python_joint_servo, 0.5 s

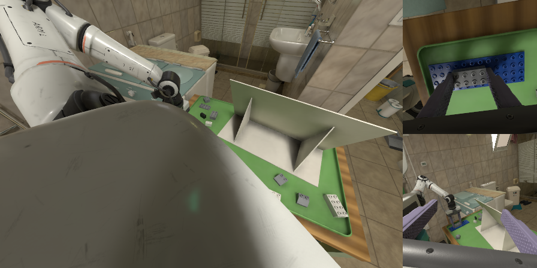R joints 55 51 -11 88 -40 88 -25, 434 -209 448, -3 100 -7, 94 1 -34, 128. L joints 32 115 -64 136 -96 54 151, 220 432 29, 0 0 -100, 84 54 1, 63. Torso joints 395. Base. Head 59 50. Camera 108 63 499, 33 55 -76, 86 -52 0
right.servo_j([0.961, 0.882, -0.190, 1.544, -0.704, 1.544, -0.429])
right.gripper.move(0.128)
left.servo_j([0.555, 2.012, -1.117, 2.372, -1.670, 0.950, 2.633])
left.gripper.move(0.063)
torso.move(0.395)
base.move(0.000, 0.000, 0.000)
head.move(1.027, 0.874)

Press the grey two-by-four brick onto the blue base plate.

right.servo_j([0.965, 0.881, -0.191, 1.543, -0.704, 1.544, -0.426])
left.servo_j([0.556, 2.015, -1.115, 2.373, -1.659, 0.952, 2.626])
left.gripper.move(0.076)
torso.move(0.394)
